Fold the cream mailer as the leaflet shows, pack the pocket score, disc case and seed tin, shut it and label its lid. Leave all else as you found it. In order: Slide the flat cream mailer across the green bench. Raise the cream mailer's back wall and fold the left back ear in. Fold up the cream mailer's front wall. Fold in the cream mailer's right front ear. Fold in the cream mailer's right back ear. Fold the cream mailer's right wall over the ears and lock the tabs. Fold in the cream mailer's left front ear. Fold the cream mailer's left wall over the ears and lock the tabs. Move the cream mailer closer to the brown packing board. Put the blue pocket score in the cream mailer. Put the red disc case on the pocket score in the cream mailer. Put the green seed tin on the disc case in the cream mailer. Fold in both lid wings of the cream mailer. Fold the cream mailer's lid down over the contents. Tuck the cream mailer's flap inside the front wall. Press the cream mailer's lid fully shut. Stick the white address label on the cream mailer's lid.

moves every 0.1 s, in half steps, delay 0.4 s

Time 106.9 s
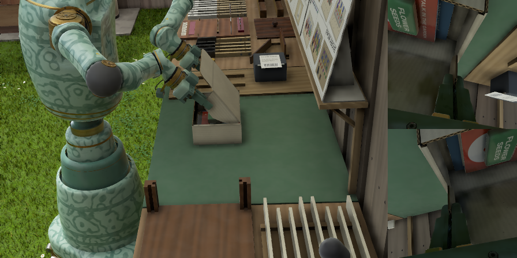C530 R500702635574567496508498600002e433644573 L501703688573568497502502600002e479642757

hold
L500500496502502496522
hold
hold
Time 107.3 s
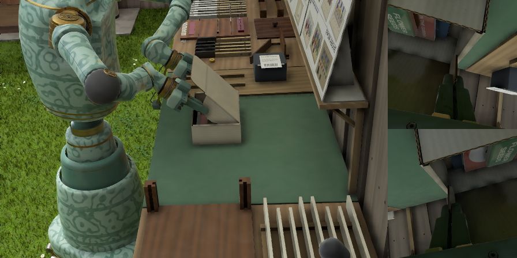C530 R497705635582557495508497600002e431649573 L498706688581558497502503600002e478648753

hold
L495496502501500503500
L472476510502500513500
L451454524501500523500
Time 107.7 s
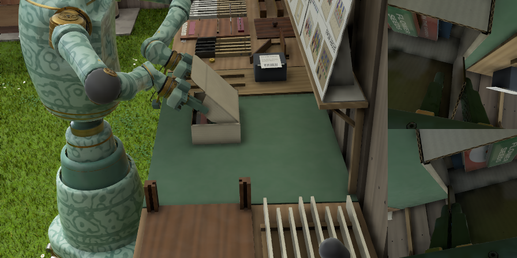C530 R497705636582558496507498600002e431649573 L498706687582557497502502600024e478649752

L464450551501500528500
L489452573503500529500
L504440565502500530500
L507422542502500530500
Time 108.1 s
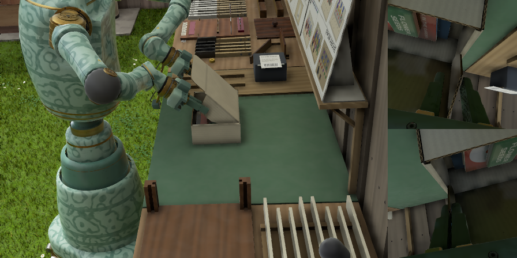C530 R497705636582558496506498600002e431649573 L495703688578562497503502600024e478647753

R500498500 L506410519503502529500
L505408498503502529540
L506428467502500530540
L504456437501500532540
